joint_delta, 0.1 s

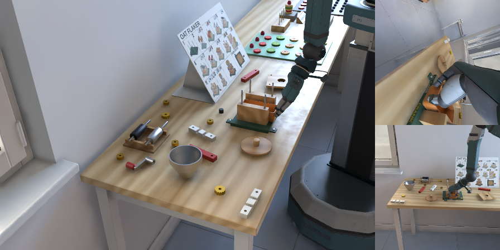R joints 11 56 125 -45 -38, 519 -101 49, 13 -40 -91, 95 30 0, 14, tips 15 26 124, 15 67 126, 6 44 74. Torso joints 756. Base. Camera 1649 599 849, -58 -60 -54, -70 71 -5

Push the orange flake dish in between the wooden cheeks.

R502500498501499501t500499500i500502500m500500500 B500500500
